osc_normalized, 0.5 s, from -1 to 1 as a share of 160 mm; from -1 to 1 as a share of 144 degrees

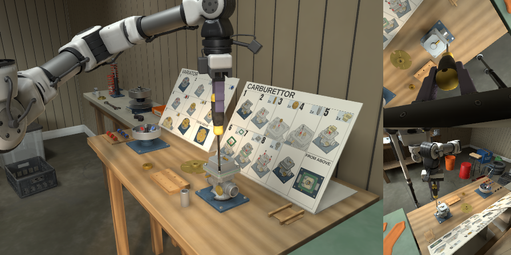R 711 -29 280, 1 0 -100, -39 -92 -1, 31. Base. Camera 341 -644 462, 41 85 -32, 90 -44 -3

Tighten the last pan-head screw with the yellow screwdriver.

[0.009, -0.004, -0.001, 0.007, 0.003, -0.385, 0.61, 0.000, 0.000, 0.000]
